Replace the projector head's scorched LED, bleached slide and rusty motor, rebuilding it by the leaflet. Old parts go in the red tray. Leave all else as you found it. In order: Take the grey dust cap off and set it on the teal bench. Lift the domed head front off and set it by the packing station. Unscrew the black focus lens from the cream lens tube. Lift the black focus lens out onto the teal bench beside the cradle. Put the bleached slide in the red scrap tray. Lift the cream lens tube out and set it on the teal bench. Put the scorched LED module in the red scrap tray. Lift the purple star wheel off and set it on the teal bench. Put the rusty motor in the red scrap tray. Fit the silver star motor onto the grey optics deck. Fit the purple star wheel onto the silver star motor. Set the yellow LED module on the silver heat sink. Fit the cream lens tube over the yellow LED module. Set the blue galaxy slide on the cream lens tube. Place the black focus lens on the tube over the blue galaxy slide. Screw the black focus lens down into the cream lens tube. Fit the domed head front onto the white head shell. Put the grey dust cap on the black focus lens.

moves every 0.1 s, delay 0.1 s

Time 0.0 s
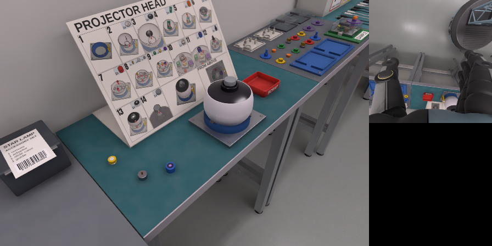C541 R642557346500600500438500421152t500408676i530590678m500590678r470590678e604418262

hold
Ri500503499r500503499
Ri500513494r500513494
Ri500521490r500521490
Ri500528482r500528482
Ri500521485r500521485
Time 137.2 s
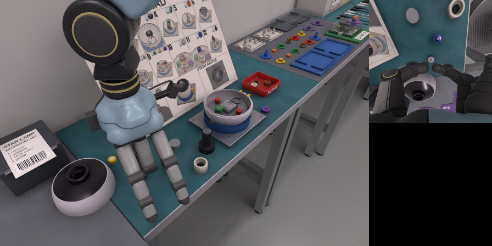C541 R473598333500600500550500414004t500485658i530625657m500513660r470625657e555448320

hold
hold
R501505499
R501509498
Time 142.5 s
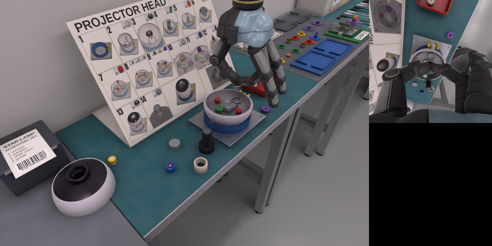C541 R529583382500600500583500444000t500489658i530598676m500508660r470599675e625485324

R500503500t500515490i500502499m500478484r500502499
R500509499501499500500t500521484m500468474
R500516499502499500500i500501499m500468473r500501499
R501521500t500522483m500466472r500501499
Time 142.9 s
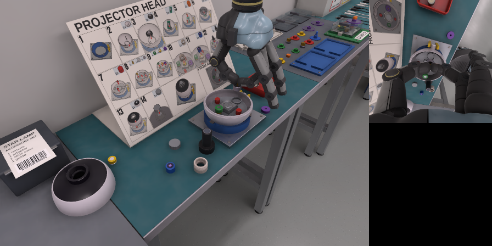C541 R529586382500600501583500445000t500489658i530599675m500508660r470601674e625486324

R501520500e503512504
R501514500499501501500i500498501r500498501
R500507500499504501500
R500502500499508501500
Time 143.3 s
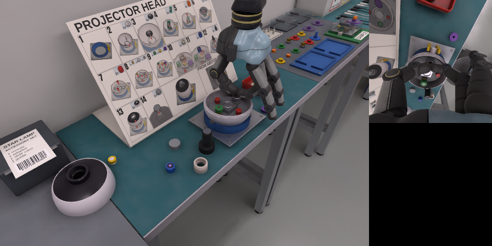C541 R529593383499600501583501444000t500489659i530598675m500508661r470600674e626490325

R500502500499512500500
R501502500498517501500
R500502500498519501500e499500500
R500502500498519501500
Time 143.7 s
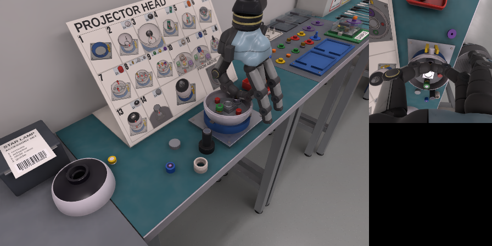C541 R530593383498600499570500429000t500489659i530597676m500508661r470599675e625489325

R500503500498516501500
R500502500499511501500
R500502500499508500500
R499502501499509500500
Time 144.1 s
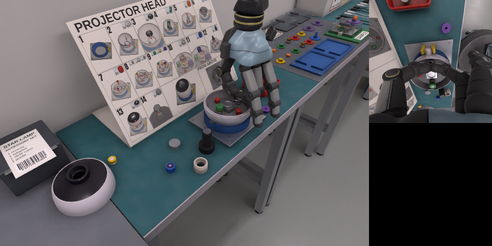C541 R530594383497600497555500416000t500489659i530597676m500508661r470599675e625488325

R498502501499511500500
R498502499499510500500e499500501
R499502498
R501502498500499500500
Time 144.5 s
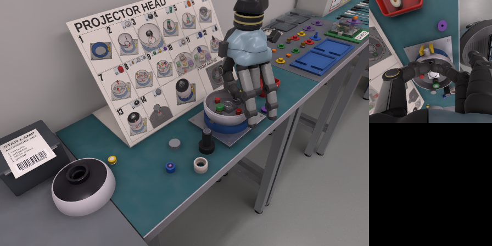C541 R529594383496600496543498410000t500489659i530597676m500508661r470599675e624488325

R502502498501495500500
R502502500500492500500
R501502501500492500500
R500502500
